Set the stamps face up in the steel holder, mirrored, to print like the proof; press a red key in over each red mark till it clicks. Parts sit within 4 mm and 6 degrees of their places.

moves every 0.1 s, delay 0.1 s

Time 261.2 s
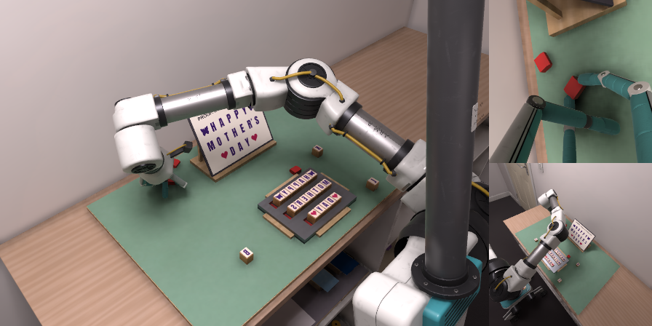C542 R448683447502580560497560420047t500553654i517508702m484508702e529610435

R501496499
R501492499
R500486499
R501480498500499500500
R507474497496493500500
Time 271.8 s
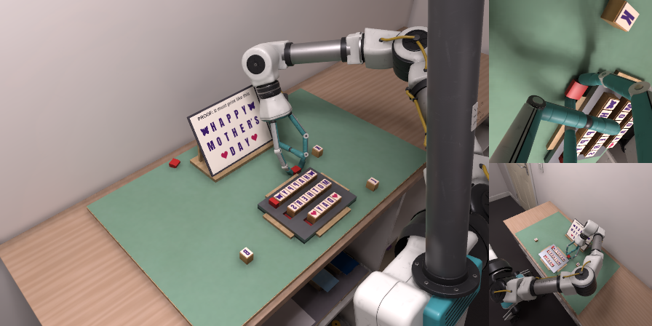C542 R528686460531588464557453433048t500553654i517509701m484508702e592608467

R499479497
R494470493500494500500
R488464487500487500500
R476465476500474500500
R465472465501463500500e448481482
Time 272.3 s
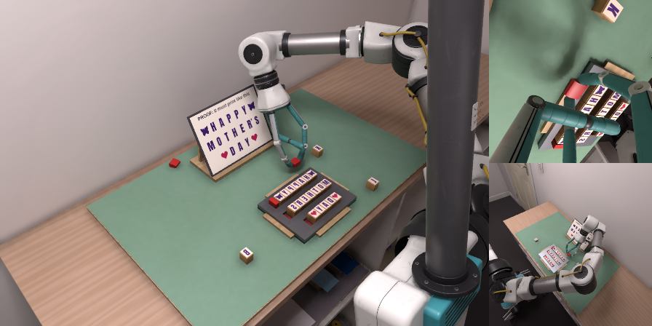C542 R526677458533588466562453437047t500553654i517508701m484507701e591605466

R457483457501454500500e435483477
R453491452500449500500e433485473
R453496450500447500500
R454499449500446500500
R455499449500446500500
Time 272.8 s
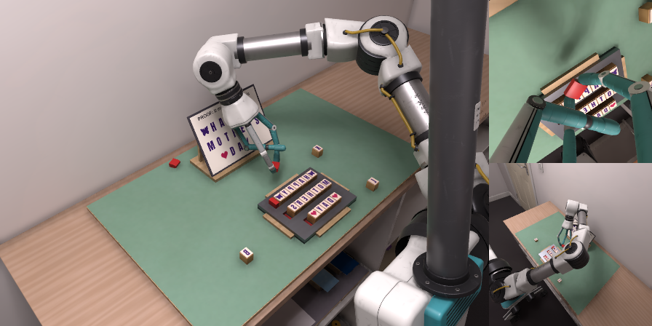C542 R510671444546588492587453485047t500553654i517508701m484507701e568598457

R456500449500446500500e449484459
R458507450500447500500e453484457
R460515453500450501500e459489461
R468522461500458500500e466499471
R476525472499468500500
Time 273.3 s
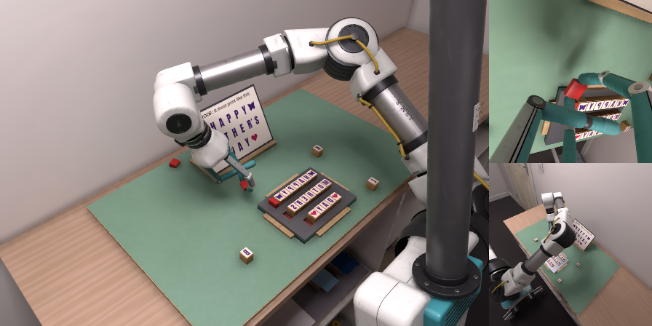C542 R493674428540588524576453545047t500553654i517508701m484507701e548592441

R486524483499481500500
R494523491
R498520496
R500515498500499501500
R500510498
